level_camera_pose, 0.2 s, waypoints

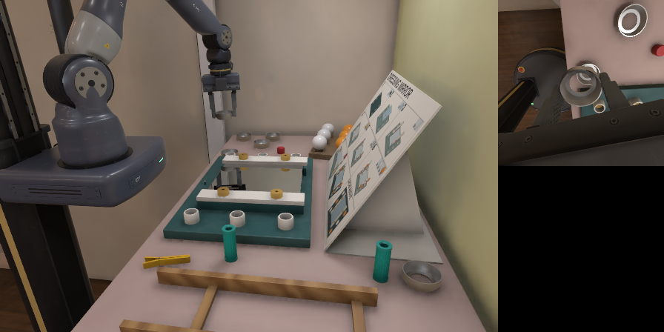R -90 239 1047, 1 100 1, 100 -1 5, 54. Base. Camera 375, -2 37 93, 100 5 0
R477560512501600501600499505054 B500500500

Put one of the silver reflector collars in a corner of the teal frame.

R480561493500600500589500546051 B500500499
